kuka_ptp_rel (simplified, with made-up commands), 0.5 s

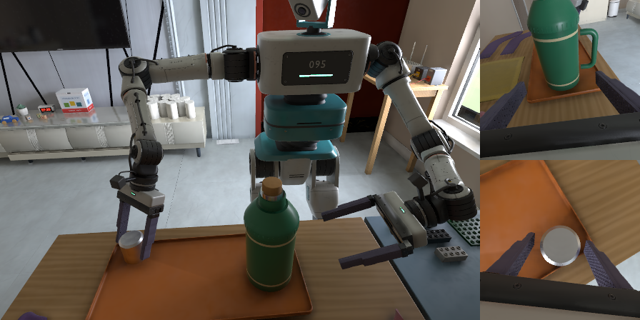R joints 95 82 -122 102 58 -52 -109, 461 -532 41, 35 -25 -90, -57 -82 0, 92. L joints 42 21 -39 71 -77 69 -74, 530 -22 124, -1 -93 -37, -100 1 0, 128. Torso joints 348. Base. Camera 958 -239 608, -85 0 -53, 2 100 -3

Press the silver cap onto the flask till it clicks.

R: PTP_REL {A1 -0.43, A2 -0.75, A3 -0.12, A4 -0.70, A5 -0.02, A6 0.27, A7 0.32}
R: GRIP(49.9)
L: PTP_REL {A1 0.01, A2 -0.02, A3 0.01, A4 -0.06, A5 0.01, A6 0.02, A7 -0.03}
